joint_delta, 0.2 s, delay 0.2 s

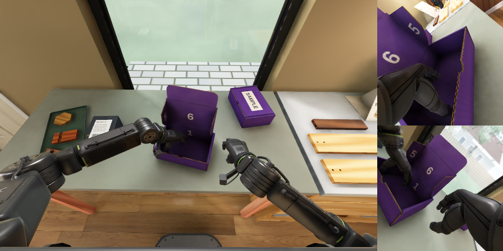R joints 1 41 -38 139 -6 -72 50, 406 -138 997, 27 3 -96, 95 13 28, 31, tips 13 18 105, 17 61 105, 4 61 105, -10 61 102, -23 63 91. L joints 46 36 -74 94 60 -44 -9, 487 54 901, 0 0 -100, -48 88 0, 75, tips 12 4 104, 17 -83 105, 4 -83 105, -11 -83 102, -24 -83 88. Torso joints 856. Base. Head 0 52. Camera 128 -1 1519, 61 0 -79, 0 -100 0

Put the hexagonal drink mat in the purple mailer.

R502506504505515495496501t500500500i500500500m500500500r500500500l500500500 L517636555667555468525501t500501500i500501501m500500500r500500500l500500500 B500500500
